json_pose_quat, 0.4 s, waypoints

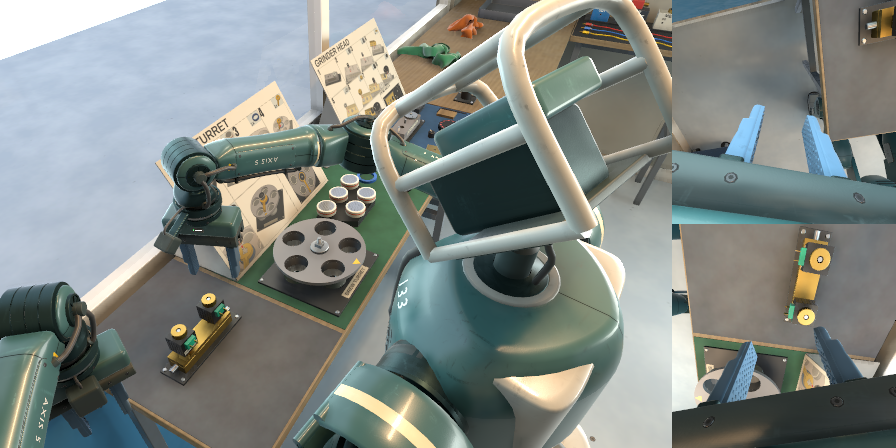R 461 84 192, 0 0 -100, 85 53 0, 60. L 391 341 171, 0 1 -100, -26 -97 -1, 40. Base. Camera -30 390 761, 46 -60 -66, -79 -61 0
{"right": {"position": [0.461, 0.084, 0.192], "rotation": [0.003, 0.485, 0.875, -0.001], "gripper": 0.060}, "left": {"position": [0.391, 0.341, 0.171], "rotation": [0.005, -0.991, 0.130, -0.001], "gripper": 0.040}, "base": [0.000, 0.000, 0.000]}

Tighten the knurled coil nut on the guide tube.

{"done": true}
